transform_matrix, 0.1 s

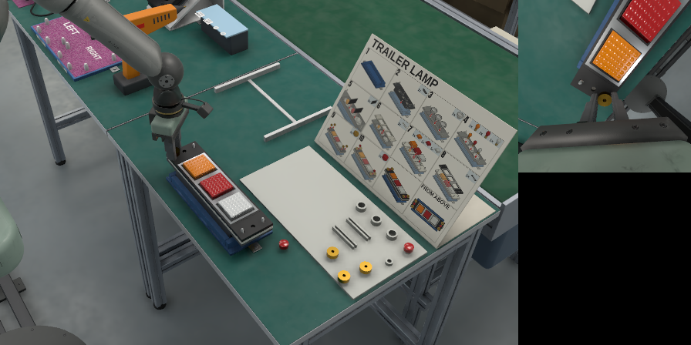R 520 -31 79, 0 0 -100, -77 -64 0, 24. Base. Camera 39 -1030 1089, 42 58 -70, 81 -58 1
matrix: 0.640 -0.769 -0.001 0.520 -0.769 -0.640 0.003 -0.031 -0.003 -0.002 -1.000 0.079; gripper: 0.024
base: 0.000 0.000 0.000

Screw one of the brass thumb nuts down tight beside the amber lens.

matrix: 0.221 -0.975 0.001 0.519 -0.975 -0.221 0.003 -0.031 -0.003 -0.001 -1.000 0.078; gripper: 0.019
